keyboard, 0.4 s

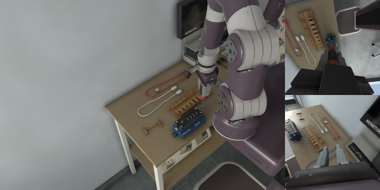R 318 721 934, -73 67 10, -14 -29 95, 26. L 179 726 681, 0 100 1, 24 1 -97, 30. Base. Camera 940, -8 73 68, 99 11 0

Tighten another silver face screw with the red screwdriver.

L> a1 r5 e31 x30
